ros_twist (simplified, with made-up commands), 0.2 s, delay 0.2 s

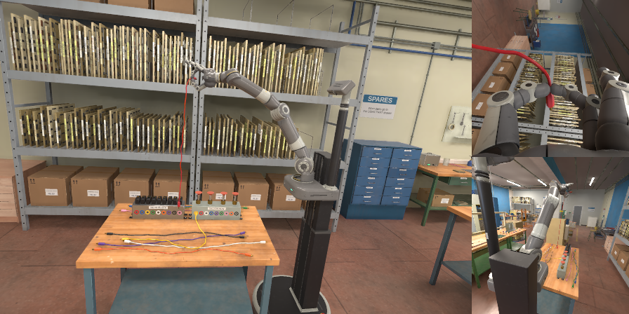R 829 -129 980, 85 -51 -9, 7 -5 100, 0, tips 0 -13 159, 30 95 177, 0 9 161, -30 94 177. Base. Camera 830 1588 925, -18 -95 -24, -98 16 8

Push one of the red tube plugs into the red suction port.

twist: {linear: {x: 0.125, y: 0.065, z: -0.086}, angular: {x: -0.09, y: -0.15, z: 0.09}}
gripper: {position: 0.000}
thumb: {thumb_x: 0.000, thumb_y: 0.000, thumb_z: 0.000}
index: {index_x: 0.000, index_y: 0.000, index_z: 0.000}
middle: {middle_x: 0.000, middle_y: 0.000, middle_z: 0.000}
ring: {ring_x: 0.000, ring_y: 0.000, ring_z: 0.000}
cmd_vel: {linear: {x: 0.000, y: 0.000}, angular: {z: 0.00}}
